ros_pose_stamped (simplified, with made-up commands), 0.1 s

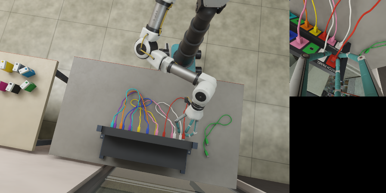R 691 -119 177, 58 -11 -81, 14 99 -4, 23, tips 0 -31 199, 10 5 199, -10 6 200. Base. Camera 712 -332 1218, -20 -1 -98, -3 100 0
pose: {position: {x: 0.6915, y: -0.1188, z: 0.1769}, orientation: {x: 0.061, y: 0.949, z: -0.038, w: 0.306}}
gripper: {position: 0.0232}
thumb: {thumb_x: 0.0000, thumb_y: -0.0312, thumb_z: 0.1994}
index: {index_x: 0.0097, index_y: 0.0055, index_z: 0.1992}
middle: {middle_x: -0.0100, middle_y: 0.0062, middle_z: 0.2001}
base: {forward: 0.0000, left: 0.0000, turn_left: 0.000}

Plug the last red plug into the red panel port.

pose: {position: {x: 0.6912, y: -0.1188, z: 0.1770}, orientation: {x: 0.061, y: 0.949, z: -0.038, w: 0.306}}
gripper: {position: 0.0079}
thumb: {thumb_x: 0.0000, thumb_y: -0.0202, thumb_z: 0.2004}
index: {index_x: 0.0007, index_y: 0.0005, index_z: 0.1963}
middle: {middle_x: 0.0000, middle_y: 0.0002, middle_z: 0.1961}
base: {forward: 0.0000, left: -0.0001, turn_left: 0.000}
